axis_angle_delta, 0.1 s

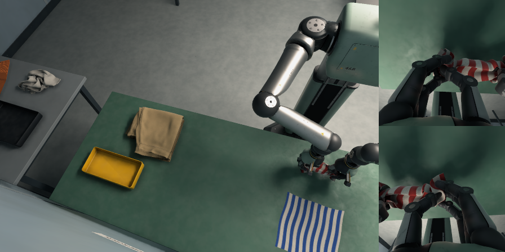R 421 -70 71, 0 0 -100, 0 -100 0, 1, tips 0 -9 144, 23 -4 143, 0 10 147, -23 -5 142. L 420 69 70, -1 0 -100, -1 -100 0, 0, tips 0 5 143, 23 9 140, 0 -12 146, -23 11 140. Base. Camera 951 -360 1280, -41 -24 -88, -34 94 -10

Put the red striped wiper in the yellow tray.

right position: 0.2 -0.1 0.6; rotation: -0.97 0.23 0.03 0.3; gripper: 0.0; thumb: 0.0 2.6 -1.6; index: 0.0 -0.6 -0.3; middle: 0.0 -1.7 -0.7; ring: 0.0 -0.5 -0.3
left position: 0.1 0.2 0.6; rotation: 0.91 0.39 -0.10 0.3; thumb: 0.0 -2.1 -1.4; index: 0.0 0.2 -0.1; middle: 0.0 1.7 -0.6; ring: 0.0 0.1 -0.1
base: 0.0 0.0 0.0
